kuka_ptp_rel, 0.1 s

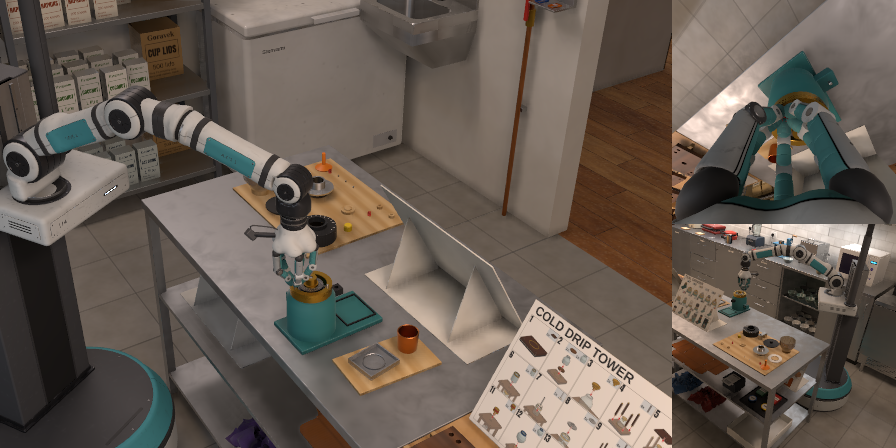R joints -4 55 54 0 72 -56, 767 45 958, 0 0 -100, 50 87 0, 5, tips 0 -10 147, 11 -3 147, 6 9 147, -6 9 147, -10 -3 147. Torso joints 662. Base. Camera 1565 -1360 2146, -37 75 -54, 89 45 1

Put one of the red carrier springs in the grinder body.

PTP_REL {A1 -0.02, A2 0.22, A3 0.05, A4 0.00, A5 -0.28, A6 0.02}
GRIP(0.0)
